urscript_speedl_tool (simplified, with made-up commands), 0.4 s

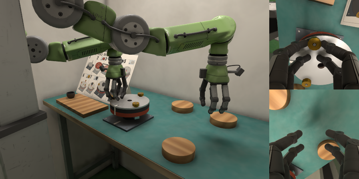R 268 266 628, 0 100 0, 3 0 -100, 49, tips 18 -33 147, 18 33 146, -18 33 147, -18 -32 147. L -87 297 838, 0 100 0, 57 0 83, 25, tips 19 21 147, 18 -20 147, -18 -15 147, -18 13 146. Base. Camera 406, -1 30 95, 100 2 0

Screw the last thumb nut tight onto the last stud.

right: speedl(in_tool([0.000, 0.000, 0.000, 0.00, 0.00, 0.00]), a=5)
right: rq_move(154)
right: set_thumb([0.000, 0.000, 0.000])
right: set_index([0.000, 0.000, 0.000])
right: set_middle([0.000, 0.000, 0.000])
right: set_ring([0.000, 0.000, 0.000])
left: speedl(in_tool([-0.001, -0.001, -0.001, 0.00, 0.00, 0.08]), a=5)
left: rq_move(242)
left: set_thumb([0.000, -0.070, -0.036])
left: set_index([0.000, 0.090, -0.053])
left: set_middle([0.000, 0.076, -0.047])
left: set_ring([0.000, -0.079, -0.052])
set_base([0.000, 0.000, 0.000])
